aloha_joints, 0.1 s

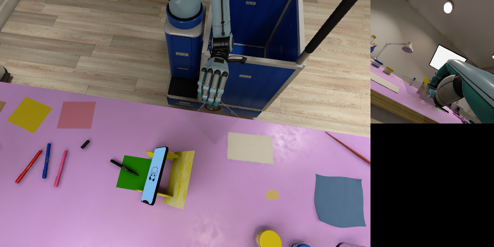R joints -122 -16 71 98 37 -77 -16, 41 591 818, 6 88 -47, 4 47 88, 0, tips 19 49 145, 26 64 149, 5 63 148, -14 59 144, -33 63 130. Camera 83 920 1446, 7 -34 -94, -99 -17 -1
[-2.137, -0.281, 1.231, 1.713, 0.651, -1.347, -0.282, 0.00, 0.019, 0.049, 0.145, 0.026, 0.064, 0.149, 0.005, 0.063, 0.148, -0.014, 0.059, 0.144, -0.033, 0.063, 0.130]

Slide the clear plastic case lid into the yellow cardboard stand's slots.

[-2.120, -0.322, 1.166, 1.730, 0.650, -1.265, -0.332, 0.00, 0.019, 0.063, 0.140, 0.024, 0.049, 0.143, 0.005, 0.060, 0.146, -0.014, 0.057, 0.143, -0.033, 0.062, 0.130]
